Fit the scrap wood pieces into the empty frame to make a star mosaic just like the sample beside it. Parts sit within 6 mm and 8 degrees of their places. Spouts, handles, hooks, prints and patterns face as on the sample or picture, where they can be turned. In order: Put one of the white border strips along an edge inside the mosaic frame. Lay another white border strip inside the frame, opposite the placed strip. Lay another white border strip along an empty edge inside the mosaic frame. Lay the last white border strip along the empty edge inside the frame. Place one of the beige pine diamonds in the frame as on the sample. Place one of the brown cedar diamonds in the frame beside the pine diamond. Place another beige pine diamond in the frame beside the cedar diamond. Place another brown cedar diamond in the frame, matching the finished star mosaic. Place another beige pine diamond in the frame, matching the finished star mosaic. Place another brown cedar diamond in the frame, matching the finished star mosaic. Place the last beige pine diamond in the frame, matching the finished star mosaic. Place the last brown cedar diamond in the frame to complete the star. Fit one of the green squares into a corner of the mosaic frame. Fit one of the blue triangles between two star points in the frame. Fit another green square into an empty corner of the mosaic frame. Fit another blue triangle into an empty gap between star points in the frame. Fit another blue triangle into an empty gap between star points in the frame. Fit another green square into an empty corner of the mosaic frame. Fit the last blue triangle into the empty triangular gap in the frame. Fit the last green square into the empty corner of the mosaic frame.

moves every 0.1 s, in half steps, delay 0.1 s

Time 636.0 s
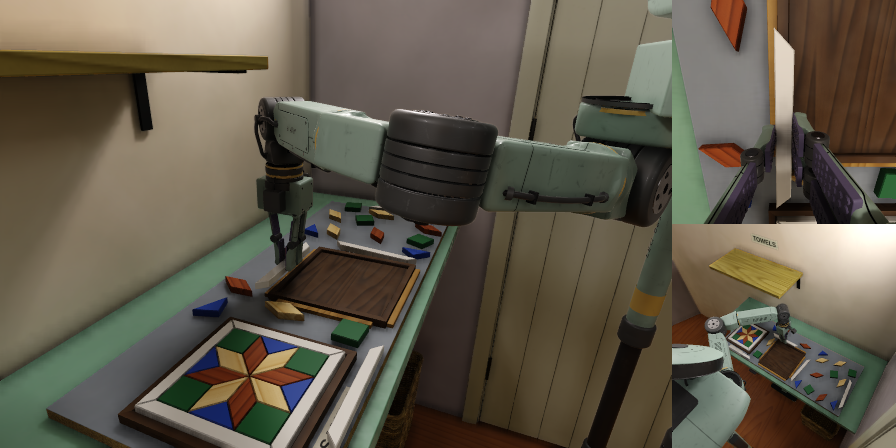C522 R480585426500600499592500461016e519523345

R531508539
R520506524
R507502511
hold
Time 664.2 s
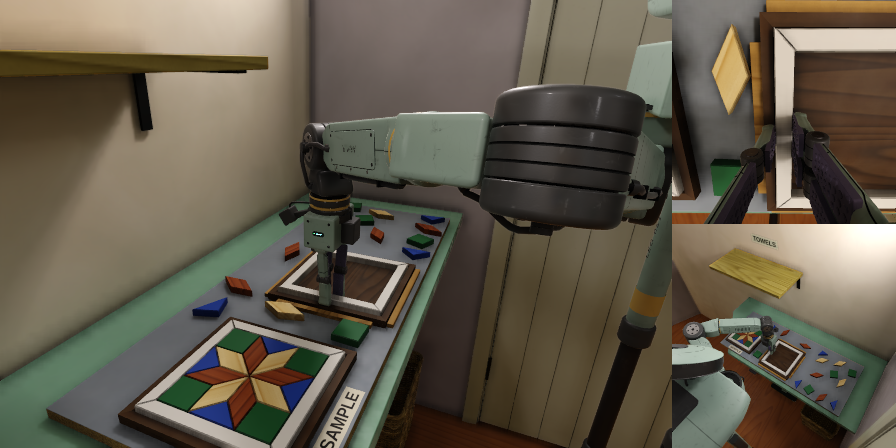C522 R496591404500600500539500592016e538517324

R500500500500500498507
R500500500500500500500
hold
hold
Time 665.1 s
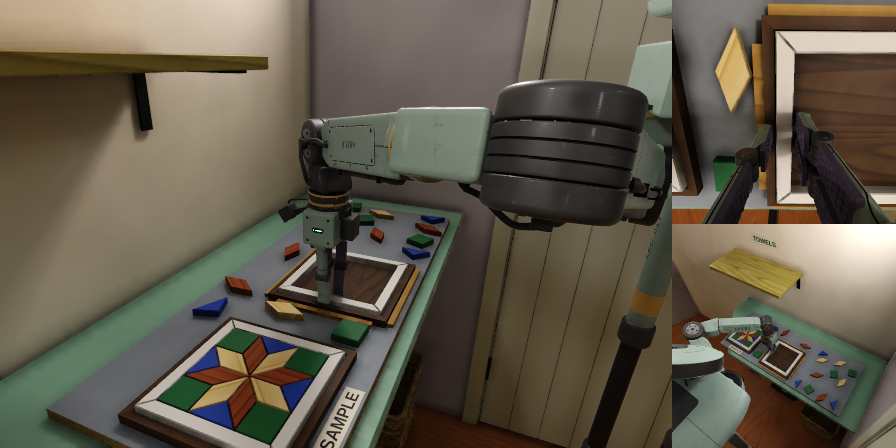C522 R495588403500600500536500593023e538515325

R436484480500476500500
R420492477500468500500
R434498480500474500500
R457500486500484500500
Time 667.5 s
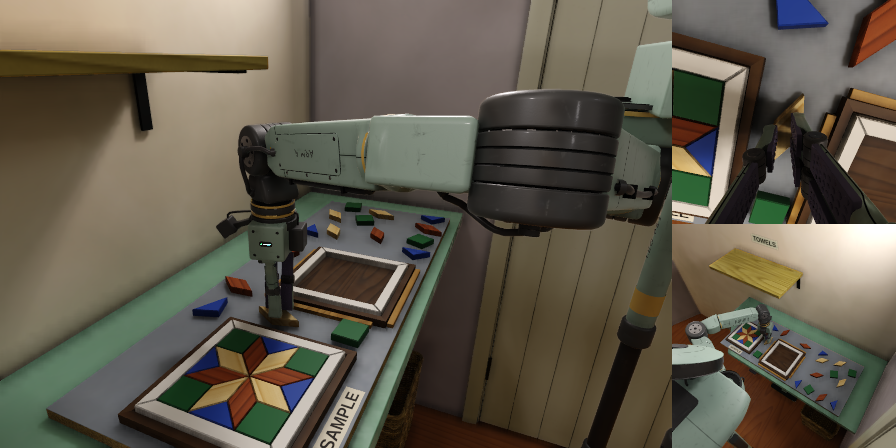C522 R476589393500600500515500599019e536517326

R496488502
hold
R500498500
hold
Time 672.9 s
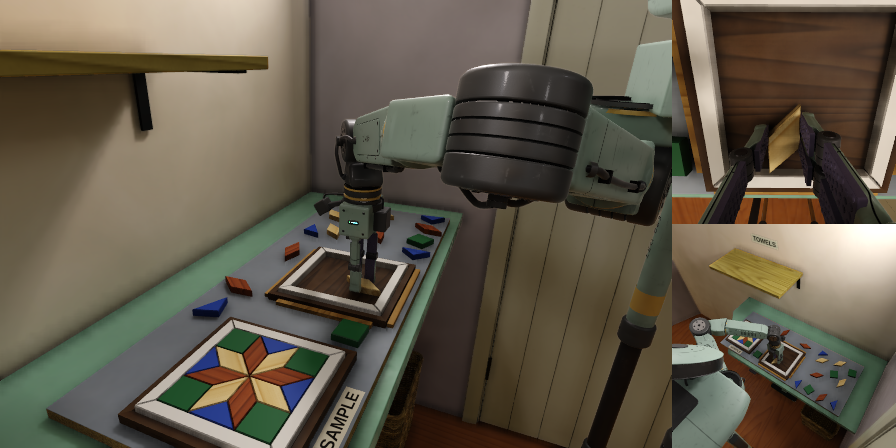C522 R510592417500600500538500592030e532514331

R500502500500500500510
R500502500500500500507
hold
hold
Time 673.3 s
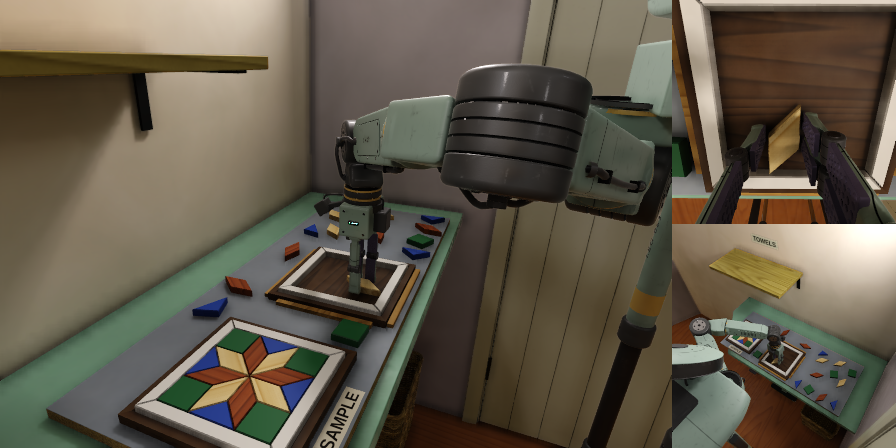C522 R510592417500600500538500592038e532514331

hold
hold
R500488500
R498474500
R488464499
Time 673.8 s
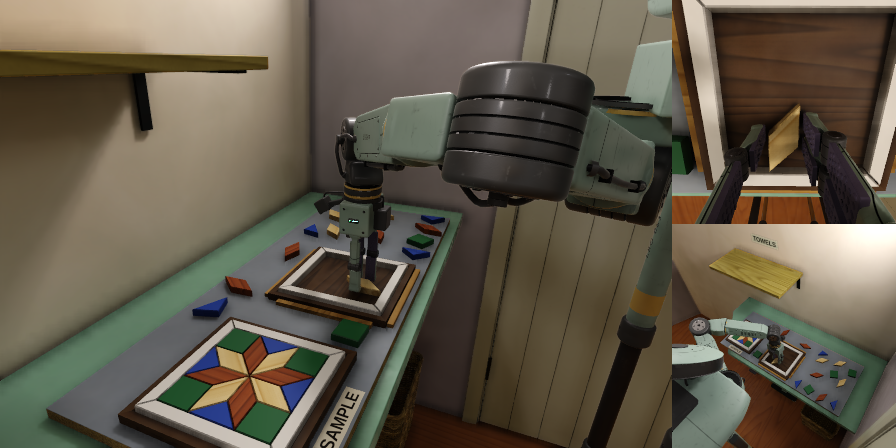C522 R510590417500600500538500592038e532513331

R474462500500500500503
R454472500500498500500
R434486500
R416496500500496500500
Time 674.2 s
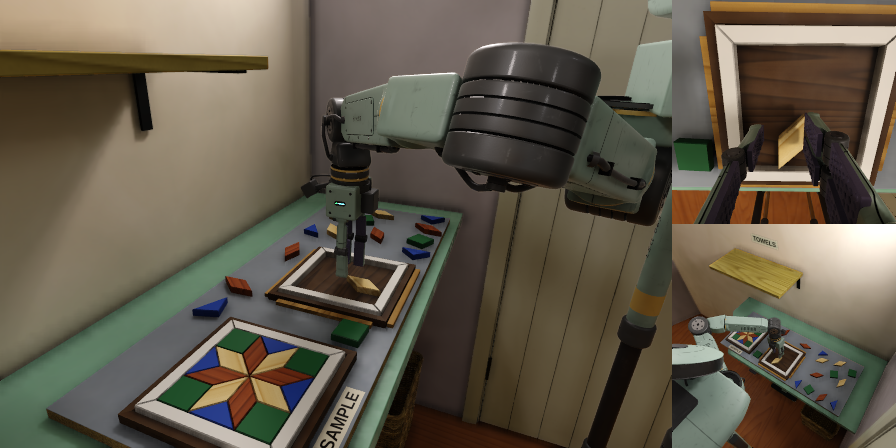C522 R500583417500600500537500593041e531511333

R405500501500496500500
R398502501500496500500
R398504499500496502500
R398506501500496502500
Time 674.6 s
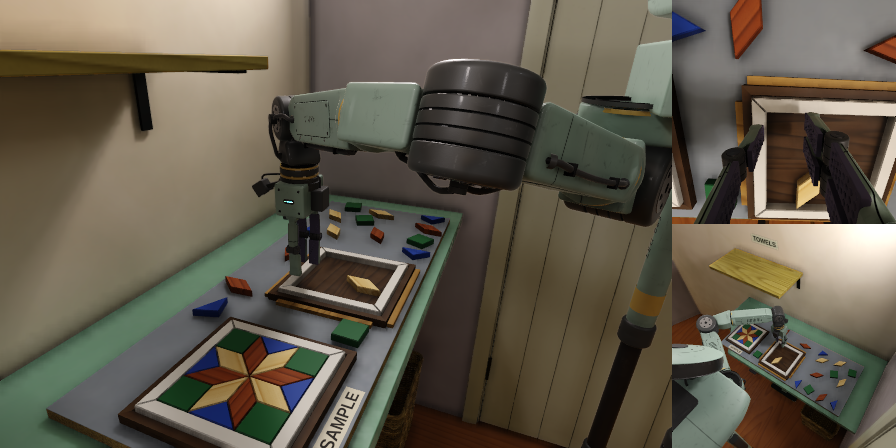C522 R479583417501600500534500594041e525514340

R400508501500496502500
R414510500
R428512499500498502500
R450510499
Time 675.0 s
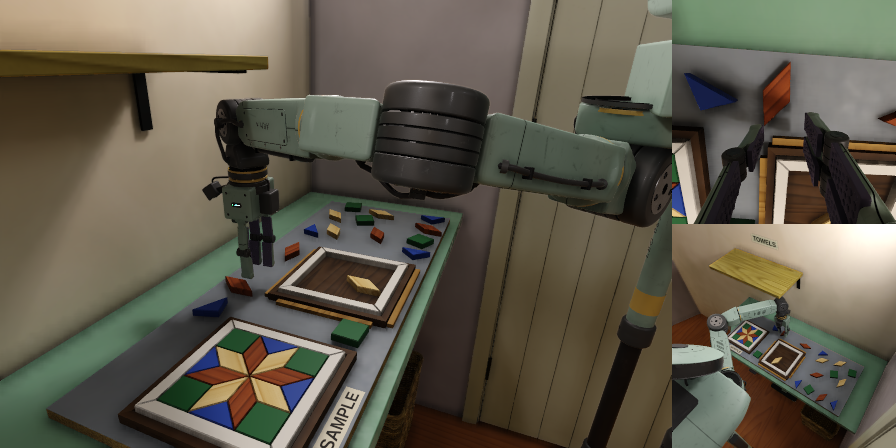C522 R459585417501600500532499595041e518518349

R472506501
R488504501
R496502500500498502500
hold
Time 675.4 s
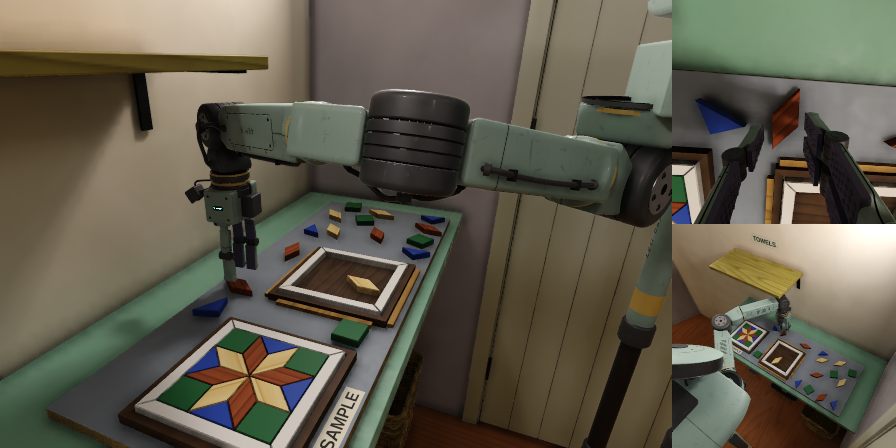C522 R455586417501600500532500595041e517519351

hold
R502516502
R502534504
R502538502
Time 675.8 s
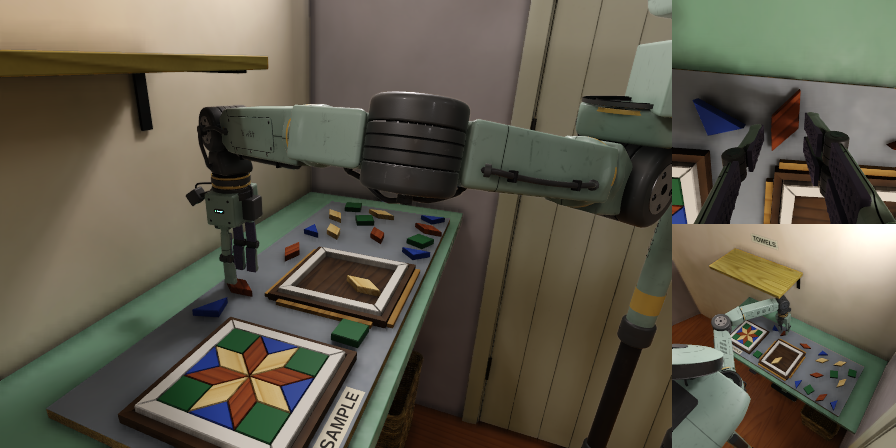C522 R456590417500600500531500595041e516521351

R500526500500502500482
R500516500
hold
R500502500
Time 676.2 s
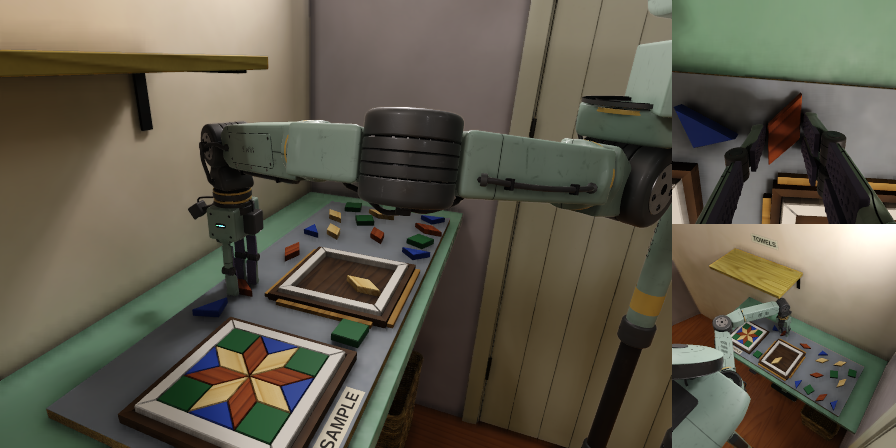C522 R456594417500600500532500595031e516523351

hold
hold
hold
hold
R500490500
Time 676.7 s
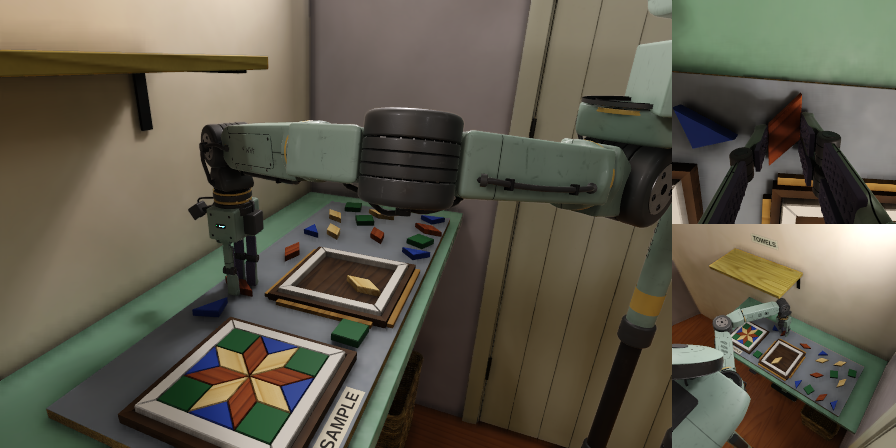C522 R456594417500600500532500595030e516523351

R500480500
R506468501500498500500
R516462501500494500500
R534466505500488500500
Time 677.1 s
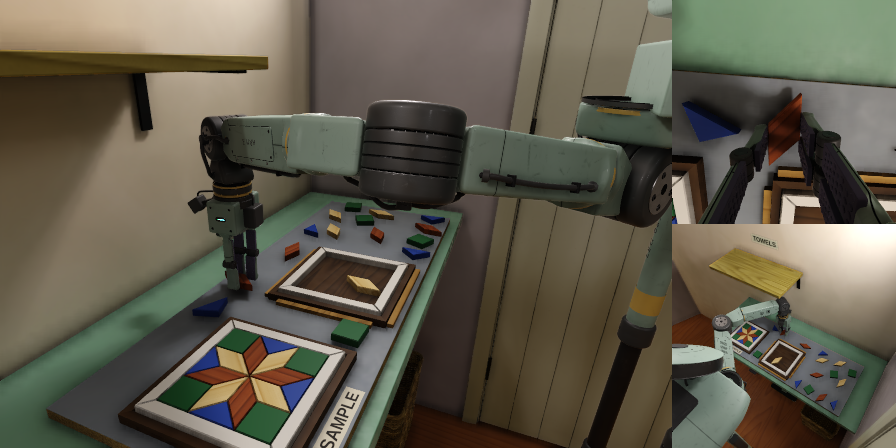C522 R457589417500600500531500595030e517519350

R552474505500482500500
R572486507500476500500
R585496510500472498500e523484468
R593500511500468498500e523486470
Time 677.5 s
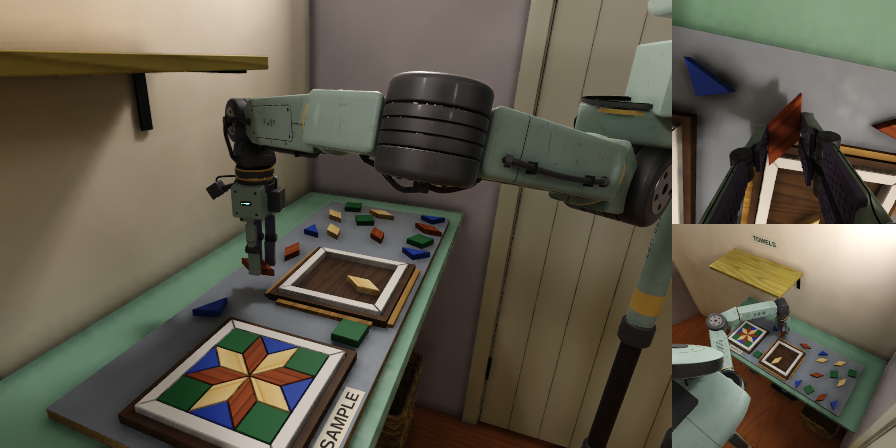C522 R467584418499600500519500598030e521515345

R599500511500466498500
R599500511500466498500
R599502511500466498500
R599506511500466498500e520482482
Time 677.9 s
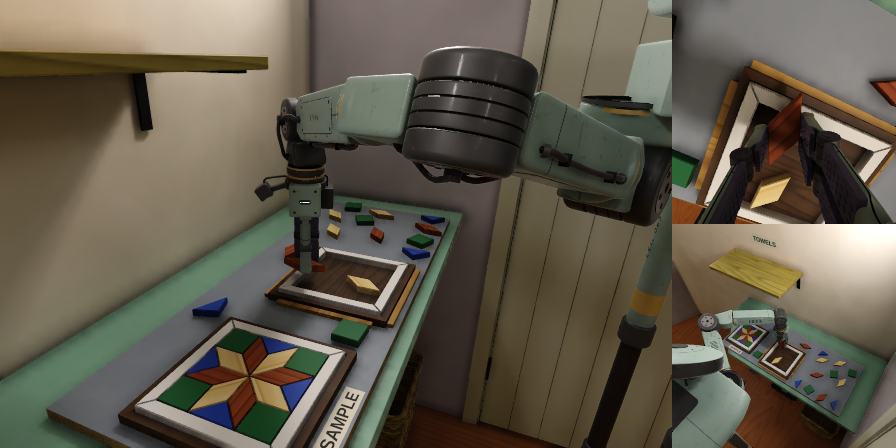C522 R488584421499600500494500600030e526511339

R593508511500468498500e508514483
R583508510500472498500e503520486
R568508508500478498500e503504494
R546506506500484498500e502496498
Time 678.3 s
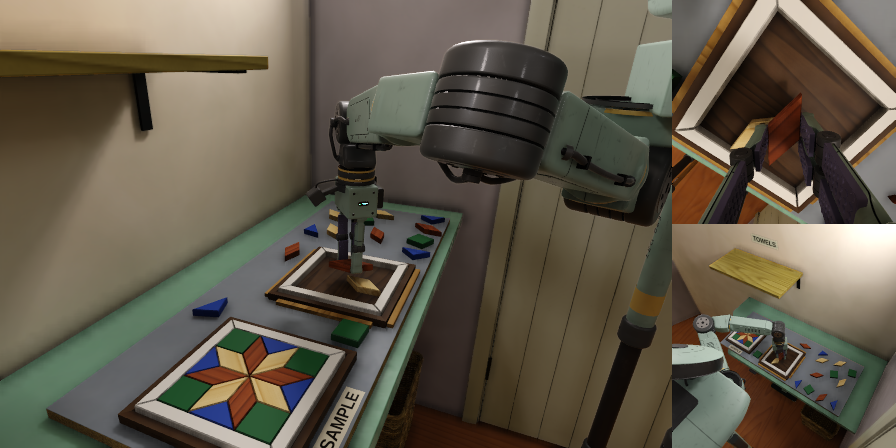C522 R511586423499600500469500595030e529510336

R528506503500490498500
R512504501
hold
R500500500500500500500
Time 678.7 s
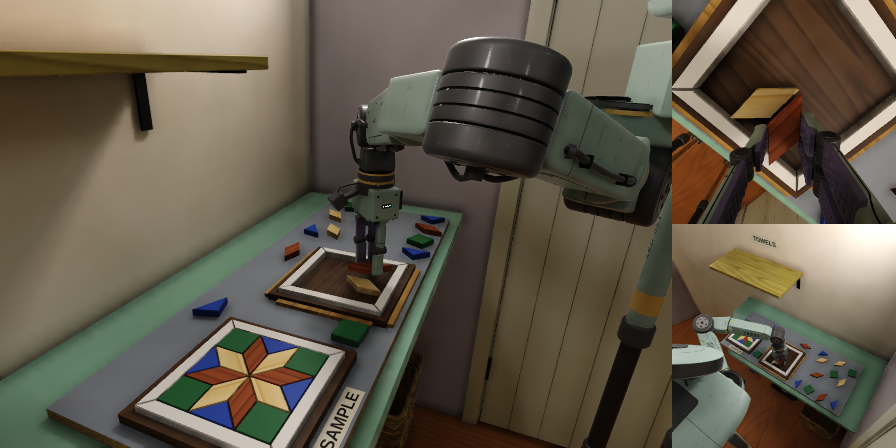C522 R516587424500600500463500593030e529510336

R500500500
hold
R500506500
R498512500500498500500
R498518500
R500520502
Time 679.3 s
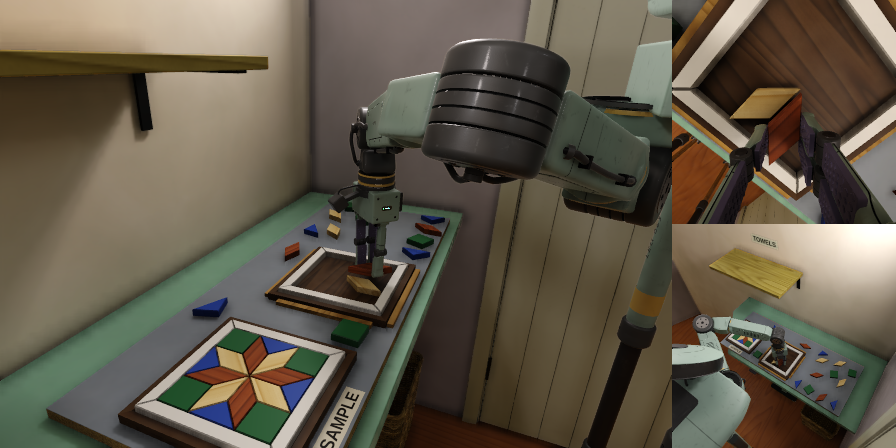C522 R516589424500600500462500592030e529511336

R500518502
R500514500
R500508498
hold
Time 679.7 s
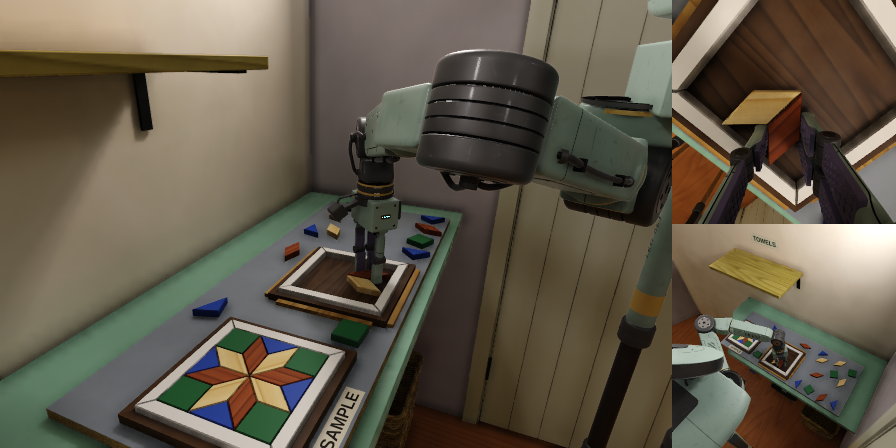C522 R516592424500600500462500592030e528512336

hold
hold
R500502500500500500510
R500502500500500500507
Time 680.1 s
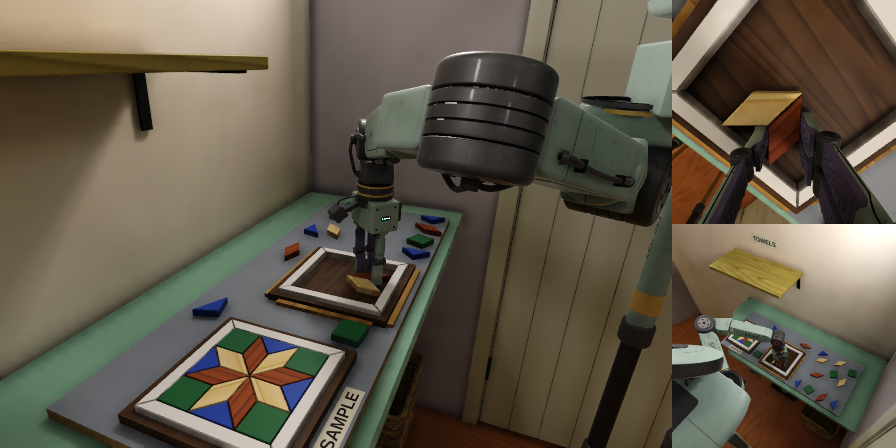C522 R516592424500600500462500592030e528512336

R500500500
hold
hold
hold
R500486500
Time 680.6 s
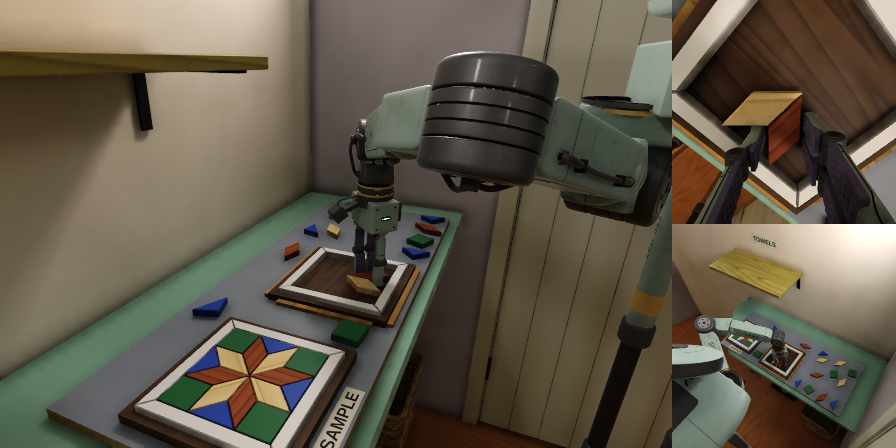C522 R516592424500600500462500592037e528512336

R500470502
R503460512500504500500
R506456527500506500503
R508468549500510500500
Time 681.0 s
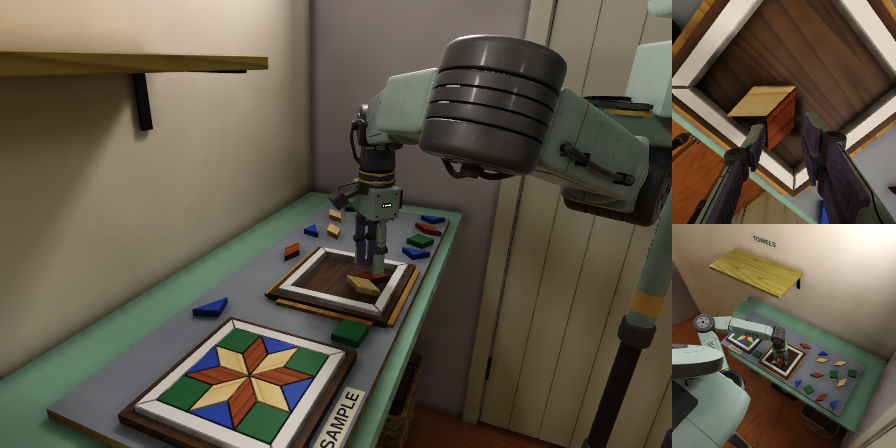C522 R516586426500600500463500593037e529509337

R510484567500514500500
R514496586500518500500
R517500600500522500500
R518500604500524500500
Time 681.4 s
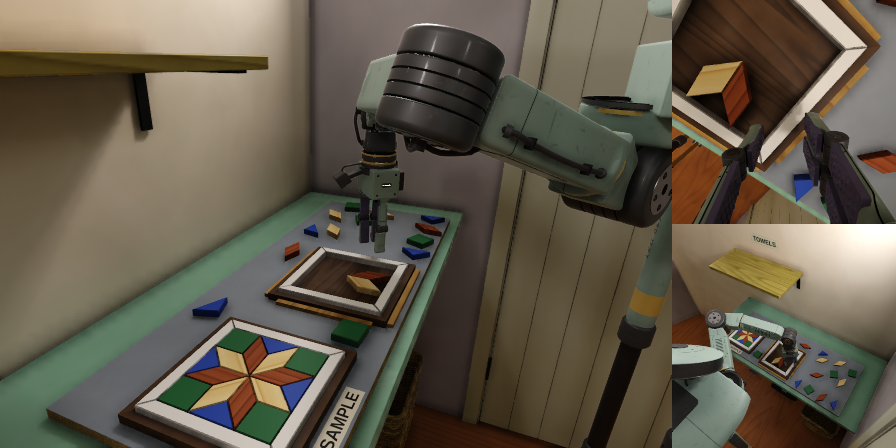C522 R519582445500600500477500597040e518507356

R516500604500522500500e460510603
R516500606502522500500e468512606
R519500602502524500500e476514602
R518500604502524500500
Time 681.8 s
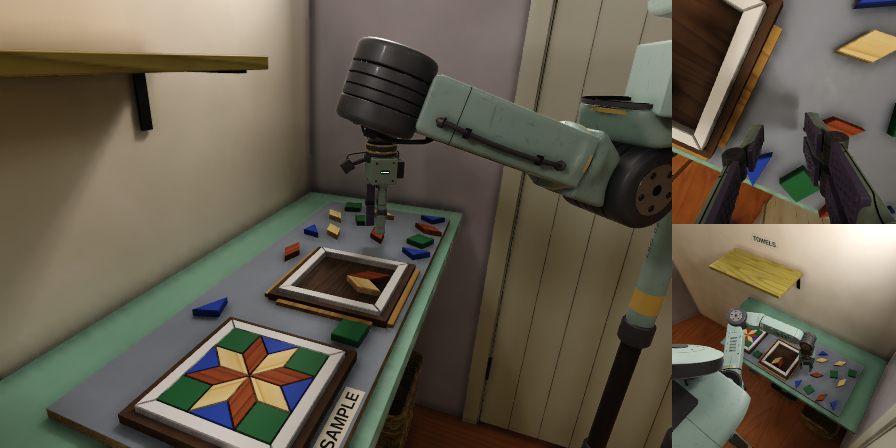C522 R523582468500600499495501600040e511509380

R516500604502522502500
R516500606502524502500
R517502602502522500500
R517506602502522500500
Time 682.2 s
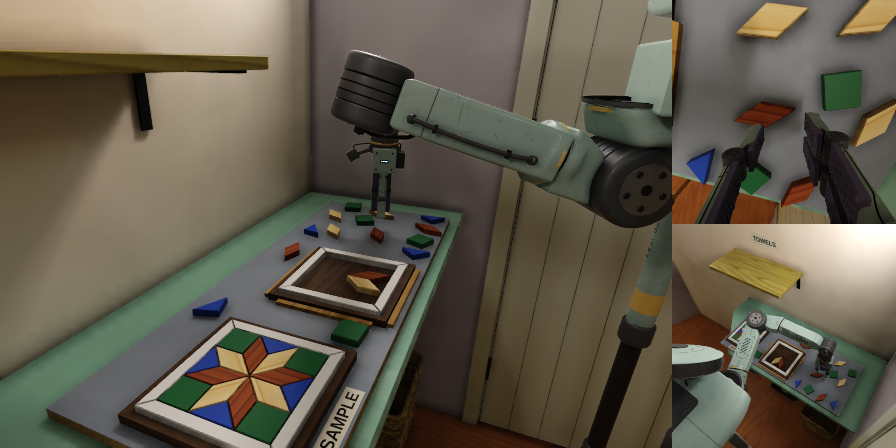C522 R527582488500600499510501599040e510511398

R515510598502522500500
R514514590502520500500
R511514571502516502500
R507510551502512502500
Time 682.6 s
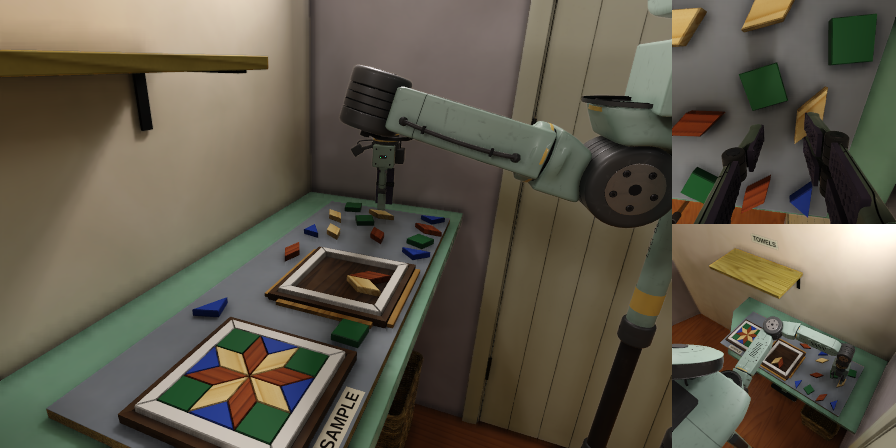C522 R530585511500600499527501596040e515516422

R503508528502506500500
R499504512
hold
R500500500
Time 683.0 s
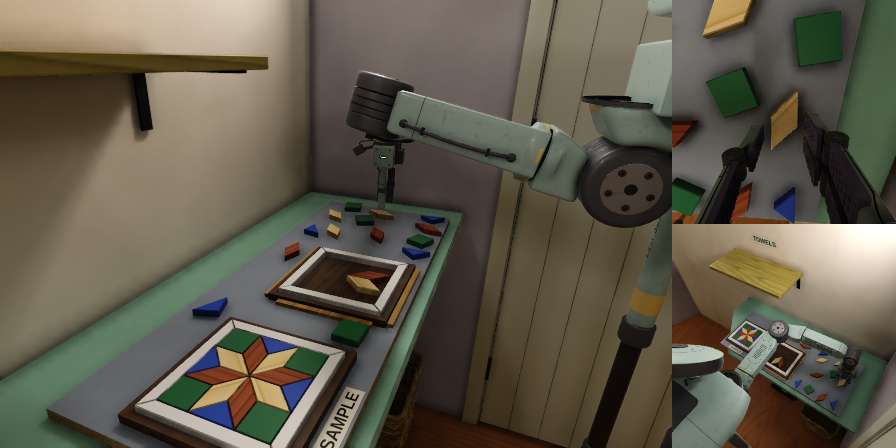C522 R531586515500600500530500596040e516518426

hold
R500502498
R500516498
R502532498500502500500
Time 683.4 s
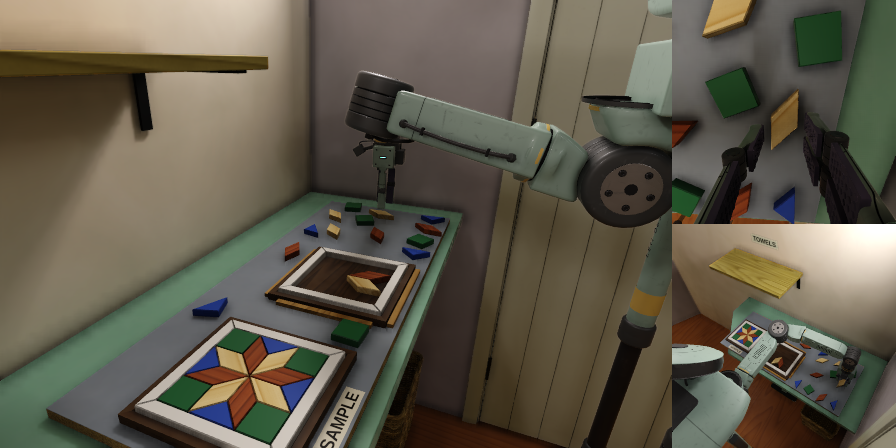C522 R531587514500600500529500596040e516518426

R502536500
R500530500500500500483
R500518500
R500506500
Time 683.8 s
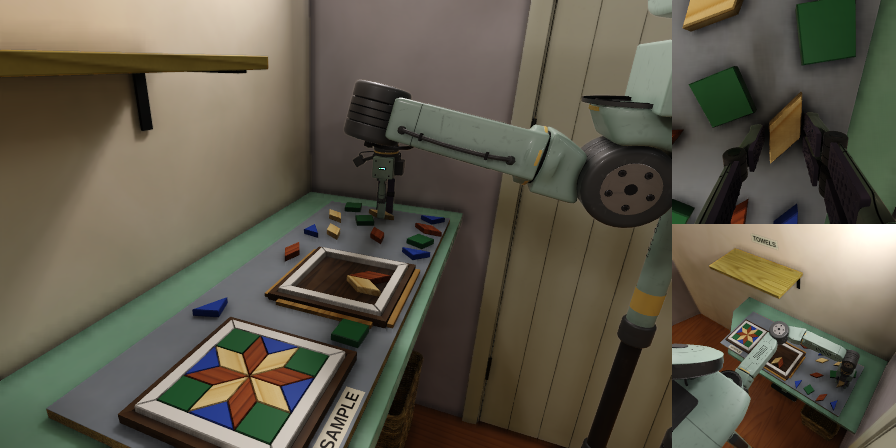C522 R531594514500600500530500595037e515521426

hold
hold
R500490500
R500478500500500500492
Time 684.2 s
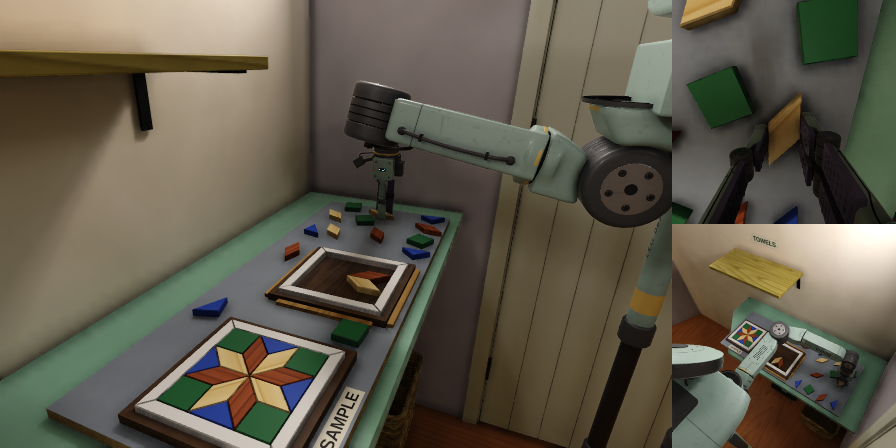C522 R531593514500600500530500595030e515521426

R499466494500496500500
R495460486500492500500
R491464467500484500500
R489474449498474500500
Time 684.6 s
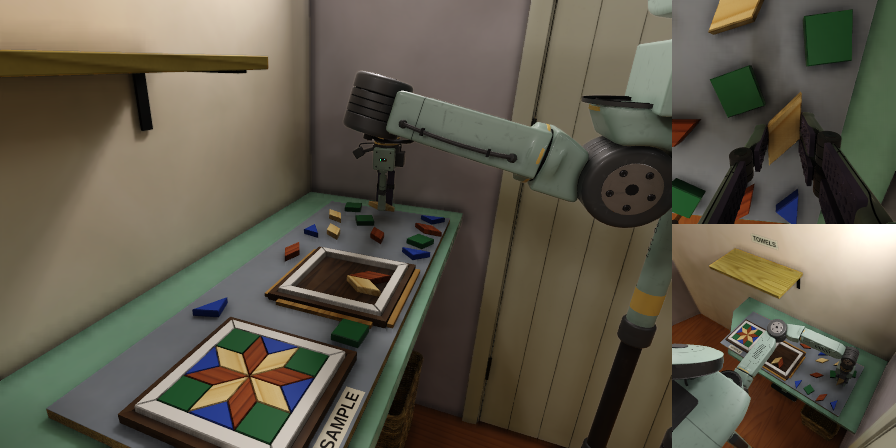C522 R530586511500600501524500597031e514516422

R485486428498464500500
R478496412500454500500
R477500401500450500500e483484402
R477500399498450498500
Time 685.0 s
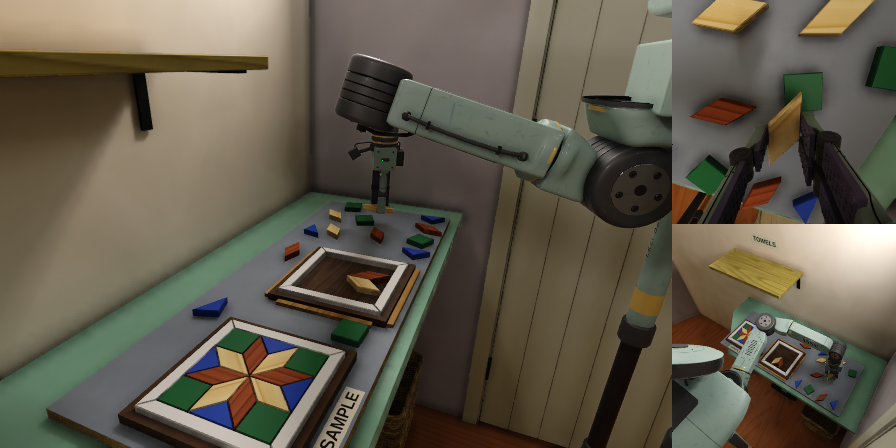C522 R526584493499600501492499600030e511511404

R477500399498450498500
R477500401498450498500e501488404
R477500401498450500500e499512400
R475500401498450500500e505514398
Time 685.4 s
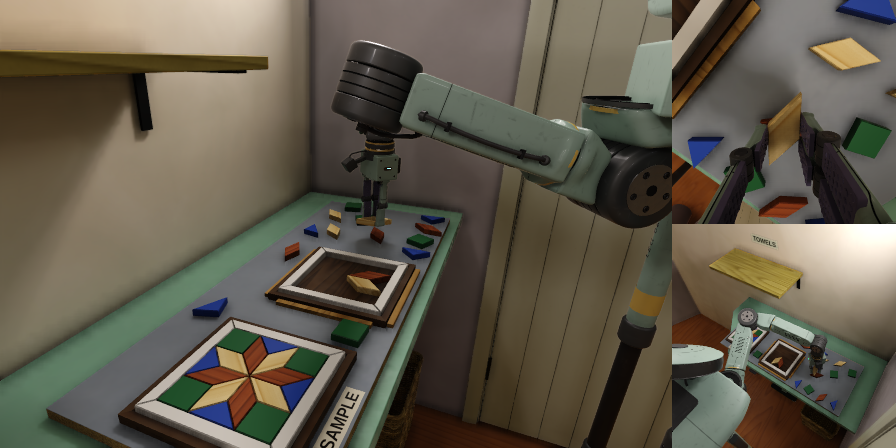C522 R521584470500600500455499589030e510510381

R475502401500448500500e517500399
R477502403500450500500
R477504401498450500500
R477508403498450498500
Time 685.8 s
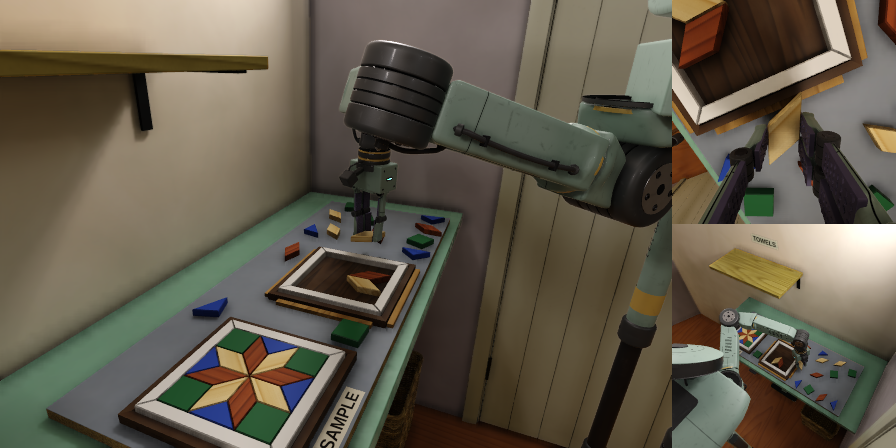C522 R516584449499600501424499565030e516509359

R480510416498458498500
R484510430498464500500
R488508453500476500500
R493506471500486500500
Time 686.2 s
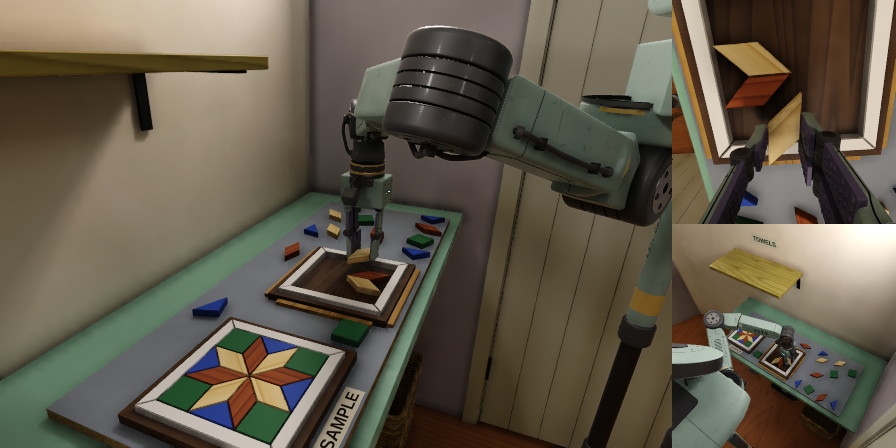C522 R512586433500600501409500542030e523507345

R497504488
hold
hold
hold
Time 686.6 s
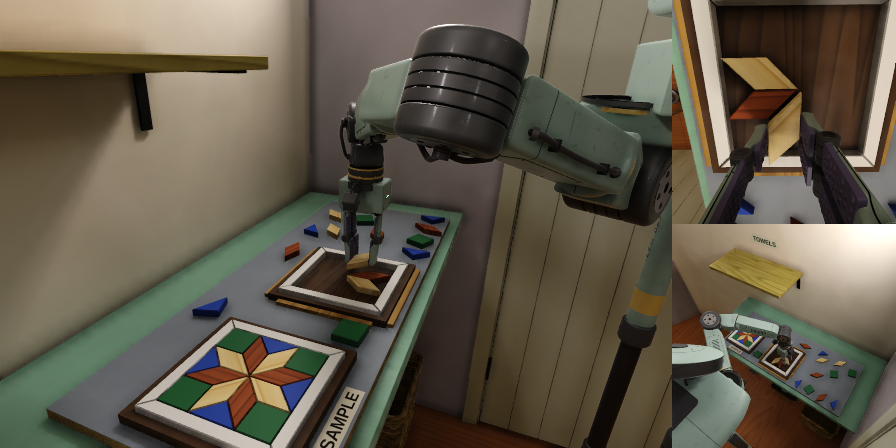C522 R512587432500600500408500540030e524507344

hold
R500506500500498500500
R502512500
R502518500500498500500
R500520500
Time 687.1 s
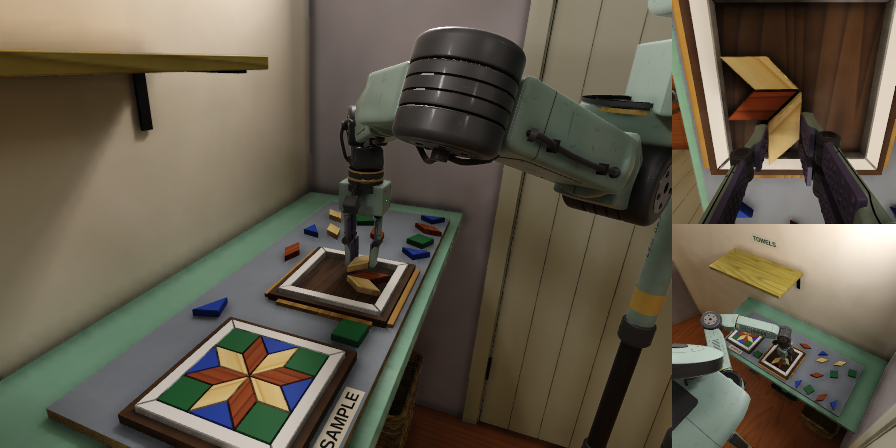C522 R512589432500600500408500539030e524508344

R500520500
R500514500
R500508500
hold
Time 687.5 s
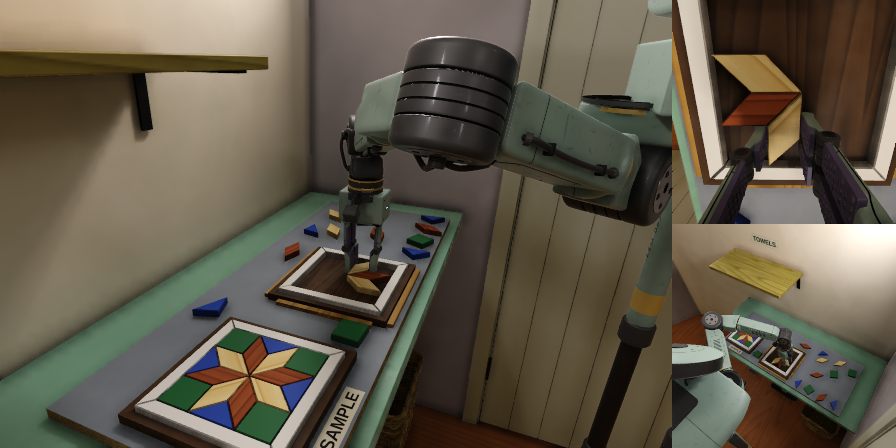C522 R512592432500600500408500539030e523510345

hold
R500500500500500500510
R500500500500500500507
hold
hold
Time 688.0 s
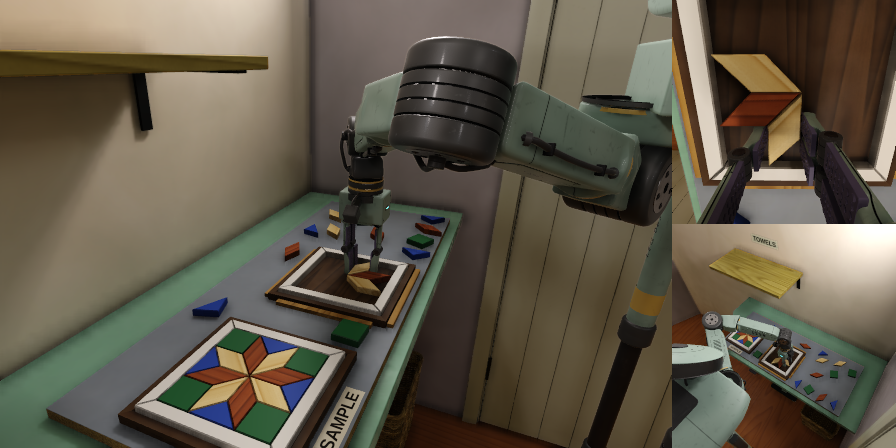C522 R512592432500600500408500539037e523510345

hold
hold
R500488500
R498474502
R489462505500502500500e504490502
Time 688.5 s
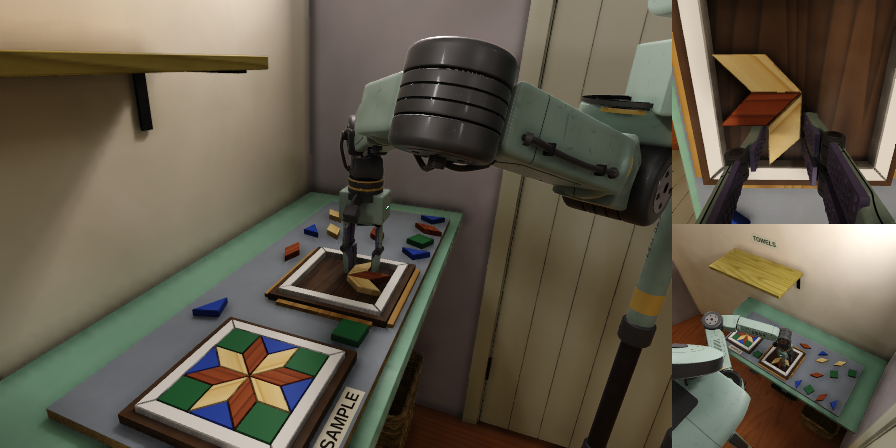C522 R512591432500600500408500539037e524508344

R479460512500506500503e497496512
R460472524500510500500
R444486537500512500500
R428496544500516500500
